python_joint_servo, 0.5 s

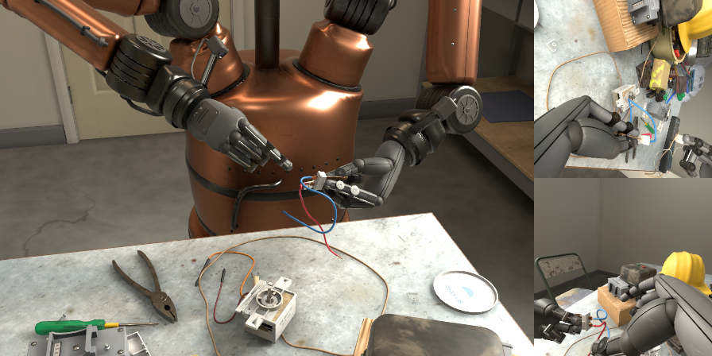R joints 61 49 66 123 -7 -6 -16, 504 -82 189, 11 77 -63, 96 7 25, 41, tips 13 1 105, 13 73 105, 5 37 63, -8 33 56. L joints -12 46 -20 113 100 56 -10, 506 -12 146, 8 -98 17, -50 11 86, 0, tips 12 -35 104, 21 -42 106, 5 -41 104, -8 -36 48. Torso joints 13. Camera 1094 -199 519, -85 15 -51, 18 98 0
right.servo_j([1.059, 0.850, 1.155, 2.139, -0.119, -0.107, -0.275])
right.gripper.move(0.041)
right.move_thumb(0.013, 0.001, 0.105)
right.move_index(0.013, 0.073, 0.105)
right.move_middle(0.005, 0.037, 0.063)
right.move_ring(-0.008, 0.033, 0.056)
left.servo_j([-0.203, 0.809, -0.344, 1.976, 1.745, 0.982, -0.178])
left.gripper.move(0.000)
left.move_thumb(0.012, -0.035, 0.104)
left.move_index(0.021, -0.042, 0.106)
left.move_middle(0.005, -0.041, 0.104)
left.move_ring(-0.008, -0.036, 0.048)
torso.move(0.013)

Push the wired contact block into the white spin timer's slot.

right.servo_j([1.042, 0.824, 1.141, 2.224, -0.211, -0.269, -0.369])
right.gripper.move(0.024)
right.move_thumb(0.013, 0.014, 0.105)
right.move_index(0.013, 0.063, 0.105)
left.servo_j([-0.225, 0.832, -0.382, 1.871, 1.528, 1.024, 0.224])
left.move_thumb(0.013, -0.042, 0.102)
left.move_index(0.020, -0.039, 0.104)
left.move_middle(0.005, -0.040, 0.103)
torso.move(0.014)
